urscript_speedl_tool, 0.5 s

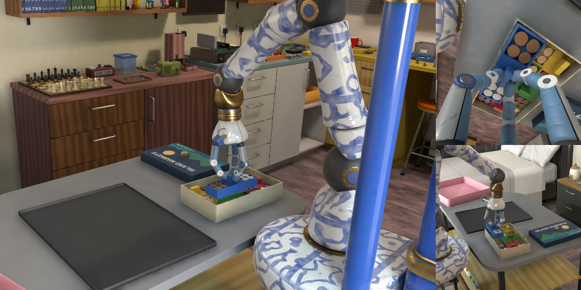R 58 508 1188, 8 99 -8, -65 11 75, 10, tips 0 -15 146, 10 7 144, -10 7 145. Base. Camera 1468, 2 34 94, 100 -5 0

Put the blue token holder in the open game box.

speedl(in_tool([0.004, 0.001, 0.042, -0.07, -0.03, 0.04]), a=5)
rq_move(255)
set_thumb([0.000, 0.000, 0.000])
set_index([0.000, 0.000, 0.000])
set_middle([0.000, 0.000, 0.000])
set_base([0.000, 0.000, 0.000])
